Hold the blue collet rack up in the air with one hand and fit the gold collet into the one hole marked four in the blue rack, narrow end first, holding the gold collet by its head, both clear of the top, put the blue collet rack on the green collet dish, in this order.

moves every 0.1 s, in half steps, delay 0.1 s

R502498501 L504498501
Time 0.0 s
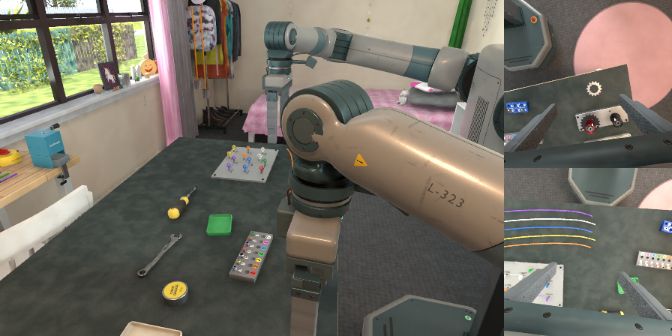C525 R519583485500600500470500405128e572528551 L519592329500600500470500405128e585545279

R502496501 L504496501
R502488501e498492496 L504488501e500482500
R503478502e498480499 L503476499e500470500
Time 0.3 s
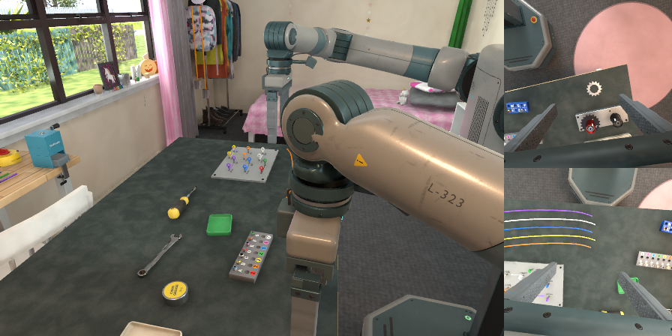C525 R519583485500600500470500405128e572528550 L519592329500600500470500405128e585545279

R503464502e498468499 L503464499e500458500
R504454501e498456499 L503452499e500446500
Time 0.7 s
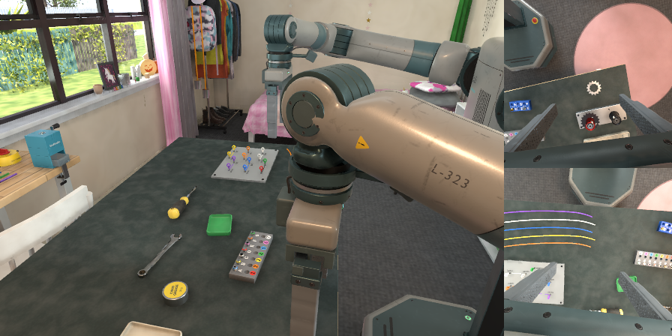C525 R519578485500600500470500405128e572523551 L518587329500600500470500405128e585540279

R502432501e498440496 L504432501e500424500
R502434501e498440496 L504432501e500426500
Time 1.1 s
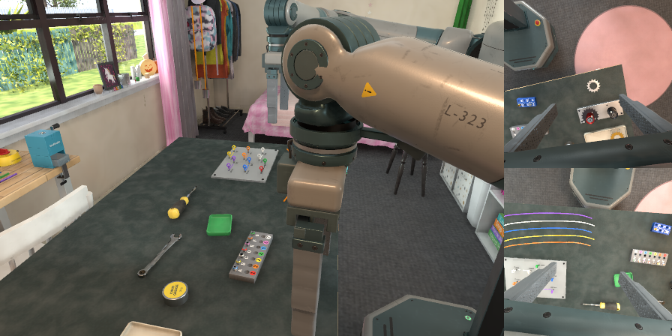C525 R519568485500600500470500405128e572513550 L518577329500600500470500405128e584530279

R503446502e498450496 L506446499e501440498
R503450502e498454496 L506450499e500446500
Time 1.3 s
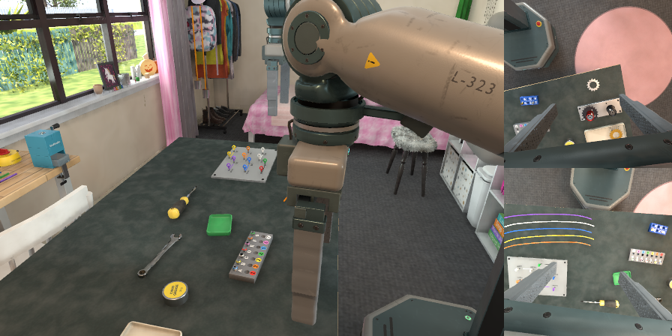C525 R519563485500600500470500405128e572508550 L518572329500600500470500405128e584524279

R502448501e497452498 L506446499e500444500
R502442501e497448498 L506442499e500440500
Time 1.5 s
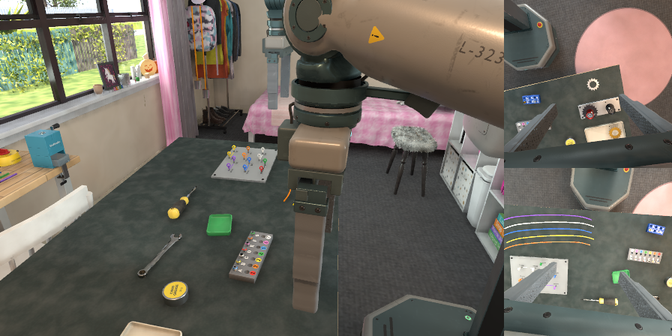C525 R519559485500600500470500405128e572504550 L518568329500600500470500405128e585520279

R503444502e497446498 L506444499e500442500
R504442501e497446498 L506444499e500440500
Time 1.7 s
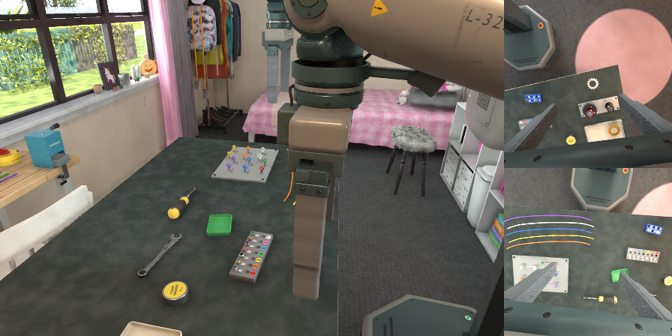C525 R519554485500600500470500405128e572499550 L518563329500600500470500405128e585515279

R503440502e498442496 L506440499e500436500
R502442501e498444496 L504442501e501436498
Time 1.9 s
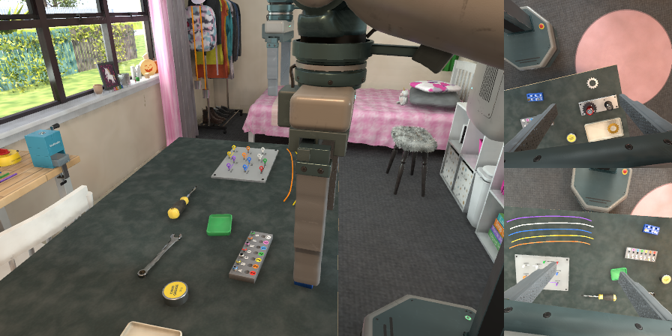C525 R519550485500600500470500405128e572495550 L518559329500600500470500405128e584511279

R502440501e498444496 L504440501e500432500
R504440501e498444496 L504440501e500432500
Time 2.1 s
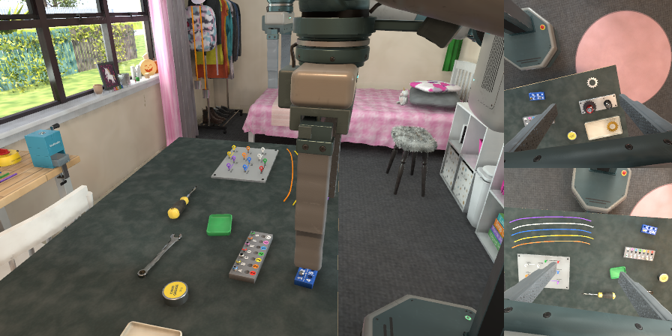C525 R519545485500600500470500405128e572490550 L518554329500600500470500405128e584507279

R504440501e498444496 L506438499e501432498
R503444502e499448497 L506442499e501438498
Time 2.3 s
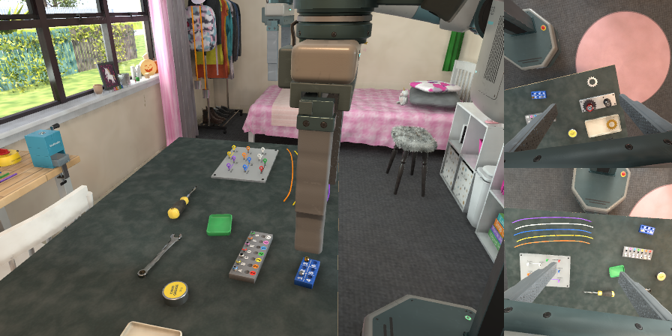C525 R519540485500600500470500405128e572485550 L518549329500600500470500405128e584502279

R503446502e498448496 L507446500e501442498
R503446502e497450498 L506446499e500444500
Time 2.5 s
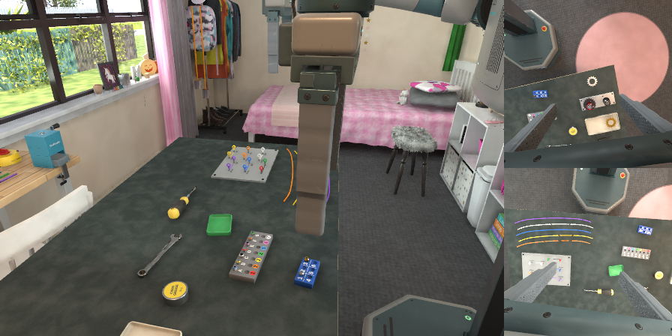C525 R519535485500600500470500405128e572480550 L518544329500600500470500405128e584497279

R503446502e497448498 L506446499e500444500
R503452502e497450498 L506452499e500450500
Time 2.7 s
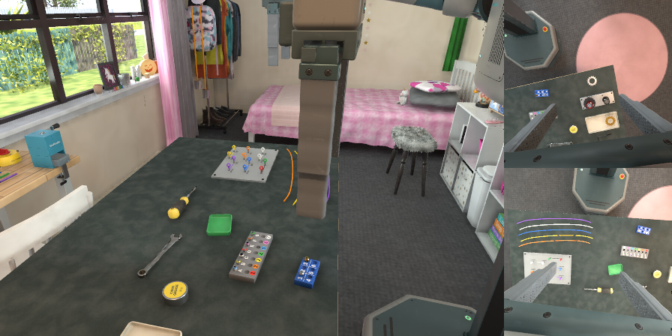C525 R519531485500600500470500405128e572476550 L518540329500600500470500405128e584492279

R502460501e497458498 L507460500e501458498
R503472499e498472499 L507472500e501466498
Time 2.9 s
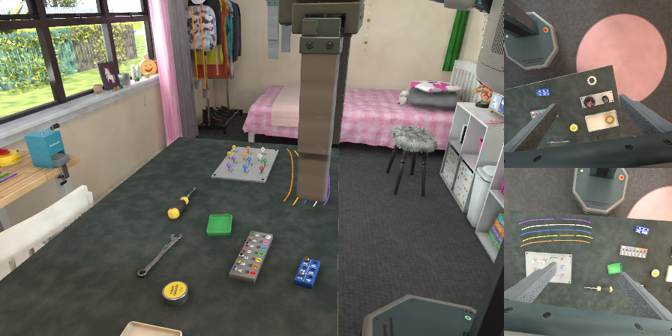C525 R519527485500600500470500405128e572472550 L518536329500600500470500405128e584488279

Le501476498
hold
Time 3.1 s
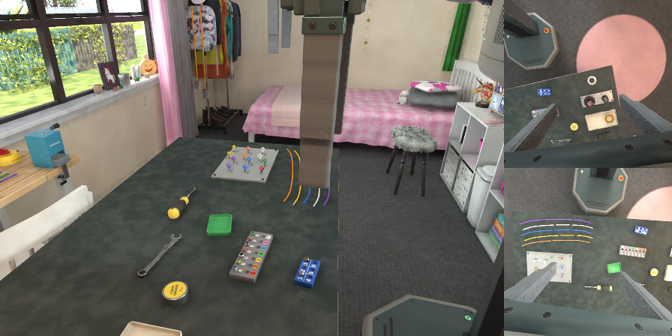C525 R519524485500600500470500405128e572469551 L518533329500600500470500405128e584486279

R503494502
hold
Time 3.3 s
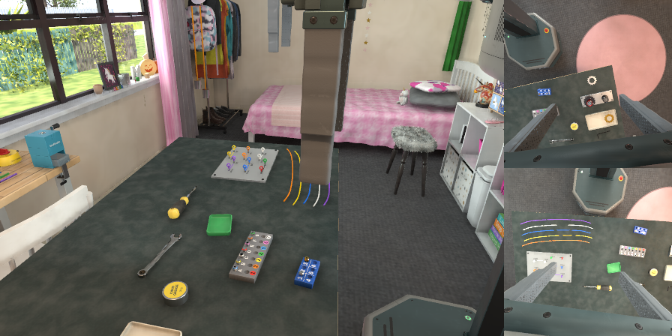C525 R519524485500600500470500405128e572468550 L518533329500600500470500405128e584486279

hold
hold
